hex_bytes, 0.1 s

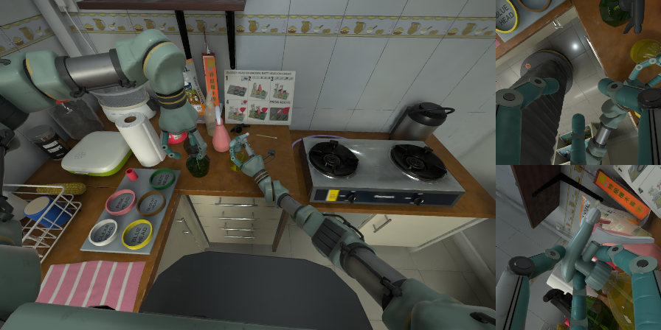R -42 522 566, -57 -32 76, -21 95 23, 35, tips 0 -26 151, 26 17 148, -15 11 147. L -164 373 381, 1 100 0, 4 0 100, 54, tips 0 35 146, 30 -17 147, -30 -17 147. Base. Head 5 49. Camera 672, 0 75 66, 100 0 0

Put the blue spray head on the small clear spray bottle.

800815803800800800DDA8008008008008008008008008008008008008008008009E0800800800800800800800800800800800800800800
